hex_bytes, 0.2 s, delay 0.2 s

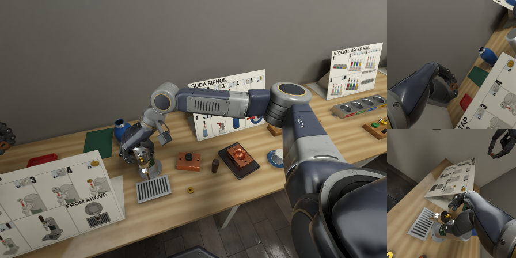R -174 486 304, 0 100 0, -96 0 -30, 44, tips 15 18 125, 24 76 126, 6 77 125, -10 41 66, -21 39 60. L -482 351 252, -21 94 27, -11 25 -96, 14, tips 15 -31 124, 24 -61 125, 7 -60 125, -10 -43 56, -22 -42 51. Base. Head -17 49. Camera 728, 0 75 66, 100 0 0

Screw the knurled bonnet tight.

80A8077FB7FD80831F8AF800800800800800800800800800800800800800800800800800800800800800FF6800800800800800800800800800800800800800800800800800800800800
